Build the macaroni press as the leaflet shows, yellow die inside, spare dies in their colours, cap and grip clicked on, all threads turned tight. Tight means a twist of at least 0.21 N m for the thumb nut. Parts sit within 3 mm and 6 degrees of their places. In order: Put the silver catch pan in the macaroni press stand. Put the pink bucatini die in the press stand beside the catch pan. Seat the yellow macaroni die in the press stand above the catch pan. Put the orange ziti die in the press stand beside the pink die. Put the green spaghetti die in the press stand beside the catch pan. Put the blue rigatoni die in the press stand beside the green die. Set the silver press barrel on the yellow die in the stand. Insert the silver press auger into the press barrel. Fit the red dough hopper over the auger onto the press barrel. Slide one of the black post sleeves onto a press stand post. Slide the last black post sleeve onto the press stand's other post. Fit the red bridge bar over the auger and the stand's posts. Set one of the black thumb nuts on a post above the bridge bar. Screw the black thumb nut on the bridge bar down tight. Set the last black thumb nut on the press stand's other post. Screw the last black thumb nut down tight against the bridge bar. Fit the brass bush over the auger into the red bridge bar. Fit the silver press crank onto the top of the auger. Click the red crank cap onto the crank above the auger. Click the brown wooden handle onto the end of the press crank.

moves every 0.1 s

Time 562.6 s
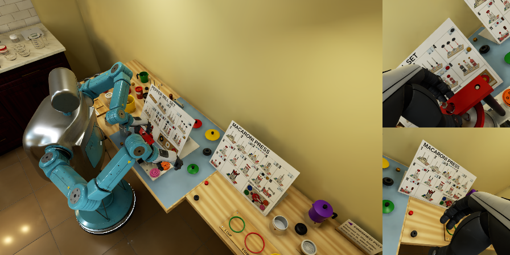C548 R476719388500600500598500518044t515517624i524576625m506576625e401710350 L437743456501600499427500432027t516475625i525434626m506433625e409686511

hold
hold
L500502501
L500505501500500501500e499498501
L501507501e498497500
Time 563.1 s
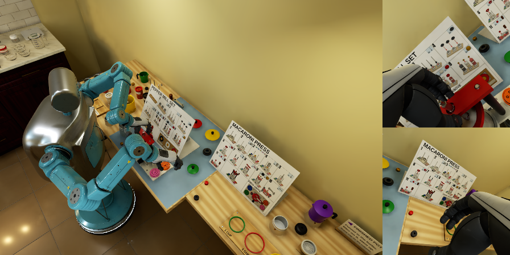C548 R476719388500600500598500518044t515517624i524576625m506576625e401710350 L437745456501600499426500432027t516475625i525434626m506433625e409686511

L501505500e499499500
L500503500
hold
hold
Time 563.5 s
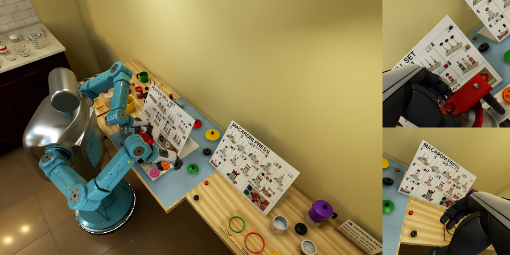C548 R476719388500600500598500517044t515517624i524576625m506576625e401710350 L437745456501600499426500432027t516475625i525434626m506433625e409686511

L501499499
L502498499
hold
L499499501
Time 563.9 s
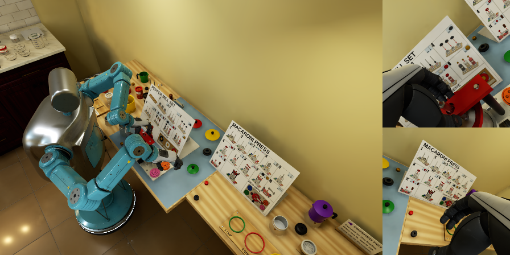C548 R476719388500600500598500518044t515517624i524576625m506576625e401710350 L438745456501600499426500432027t515475625i525434626m506433625e409686510

L498500502
L498500502
L500500501
L501500500
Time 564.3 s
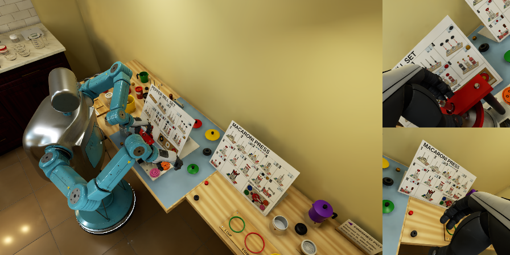C548 R476719388500600500598500517044t515517624i524576625m506576625e401710350 L437745457501600499426500432027t516475625i525434626m507433625e409686511

L502500500
hold
L500500500
L498500499
L499500499
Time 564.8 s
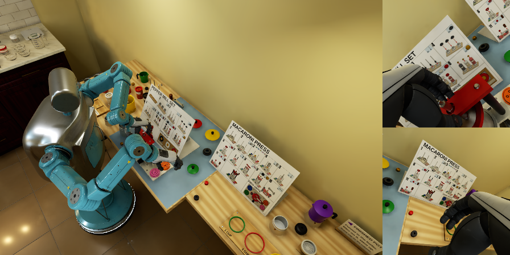C548 R476719388500600500598500518044t515517624i524576625m506576625e401710350 L437745456501600499426500432027t516475625i525434626m507433625e409686511

L500500500
L501501500
Lt502483495i498509497m500506498
L500501500
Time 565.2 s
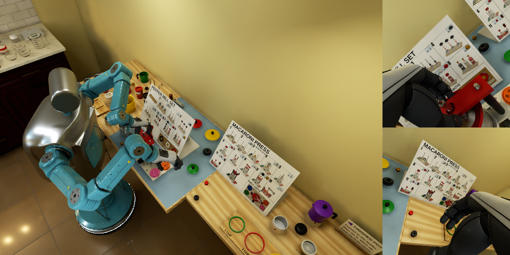C548 R476719388500600500598500518044t515517624i524576625m506576625e401710350 L437746456501600499426500432027t516475625i524434626m507433625e409686511

hold
hold
hold
R503508500 L500502500
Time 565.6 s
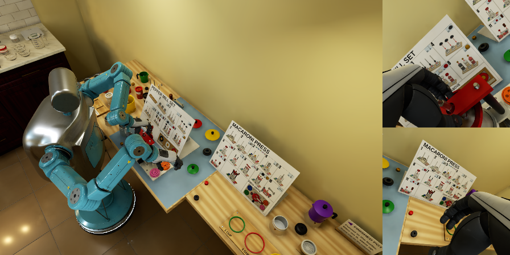C548 R476719388500600500598500518044t515517624i524576625m506576625e401710350 L437746456501600499426500432027t516475624i524434625m507433625e409686511

R508517501 L500503500t501487497i499507498m500504499
R513529501 L501503500t500496499i500502499m500502499
R518537502 Lt500501500i500499500m500499500
R520544502 Lt500501500i500499500m500499500
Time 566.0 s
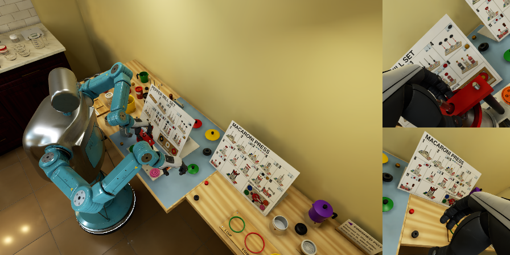C548 R482732389500600500598500517044t515517624i524576625m506576625e403715350 L437747456501600499426500432030t515477624i524432625m507432625e409687511

R522547502 L500499500t500501500i500498500m500498500
R522548502 L500491500t500502500i500498500m500497500
R522548502e506517506 L500482500t500505500i500494500m500494500e490486501
R521547502 L500471500t500505500i500494500e484478500
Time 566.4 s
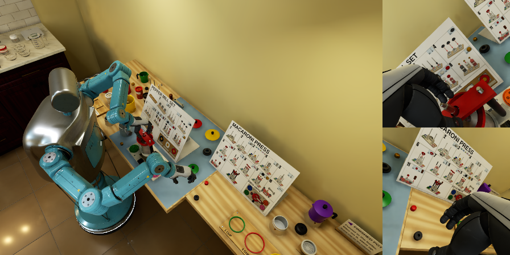C548 R491752390499600500598501518044t515517624i524576625m506576625e406723352 L438742456501600499426500432038t515480624i524428625m507427625e408684511

R521547502 L499465500t500498500i499500500m500501500e485480501
R522548502 L500470503e490487503
R522548502 L501480507i500503500
R521545502 L503487517
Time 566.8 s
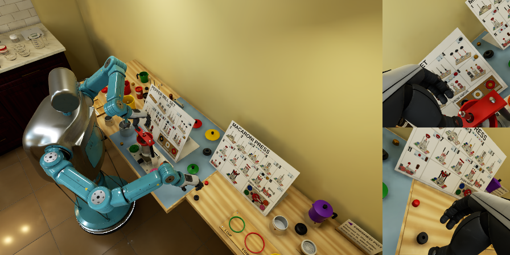C548 R500772390499600500598501518044t515517624i524576625m506576625e409731358 L438731458500600499426500432033t515477624i524429625m507429625e403678512

R519541502 L505488527
R515532502 L507489540500501500500
R511522501 L509489549e493495545
R506511500 L509491553e485491546
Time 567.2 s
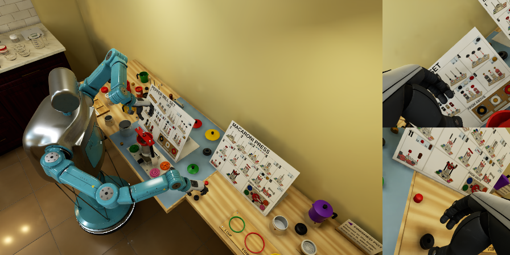C548 R506784391499600500598501518044t515517624i524576625m506576625e413737365 L441726476501600499426500433033t515477624i524429625m507429625e402676527

R501504500 L509491553e483493544
L509493553e486501544
L510494554e487507544
L510495554501500500500e487510542
